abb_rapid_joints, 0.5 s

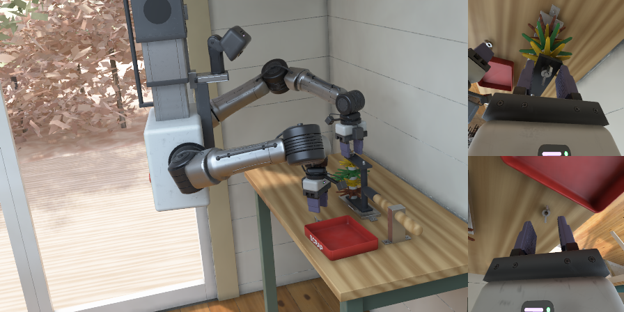R joints 112 33 -122 119 -83 64 -60, 436 -130 66, 0 0 -100, -64 -77 0, 40. L joints 116 6 -118 73 123 -76 -13, 586 -1 191, 0 0 -100, 93 36 0, 40. Torso joints 533. Base. Camera 113 -1828 868, 4 94 -33, 99 -7 -10
T_ROB_R: MoveAbsJ [111.7,32.7,-122.1,119.1,-82.7,64.1,-60.4], vmax, fine, tool0;
T_ROB_R: g_MoveTo 40.0;
T_ROB_L: MoveAbsJ [116.3,6.5,-118.3,72.9,123.2,-76.2,-13.3], vmax, fine, tool0;
T_ROB_L: g_MoveTo 40.3;
Set_torso [532.9];
Set_base [0.0,0.0,0.0];

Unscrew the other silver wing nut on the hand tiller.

T_ROB_R: MoveAbsJ [111.6,32.6,-122.0,119.1,-82.6,64.2,-60.4], vmax, fine, tool0;
T_ROB_L: g_MoveTo 0.3;
Set_base [0.1,0.0,0.0];
